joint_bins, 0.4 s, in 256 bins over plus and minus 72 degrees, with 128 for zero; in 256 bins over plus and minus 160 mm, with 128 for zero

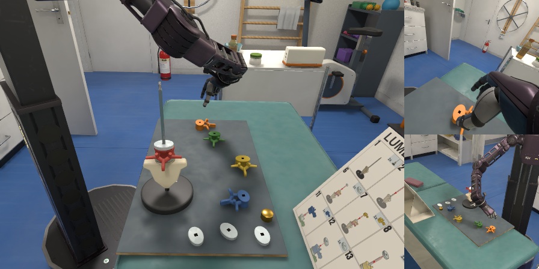R joints 20 47 -40 69 102 -62 -61, 387 -237 140, -32 23 -92, 56 83 1, 39, tips 12 4 104, 13 74 105, 6 36 62, -8 34 55, -18 33 50. Torso joints 808. Base. Camera -199 -875 525, 57 63 -53, 75 -67 2

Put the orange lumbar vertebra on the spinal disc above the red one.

127 115 128 110 123 140 117 122 128 128 128 128 128 128 128 128 128 128 128 128 128 128 128 128 128 128 128
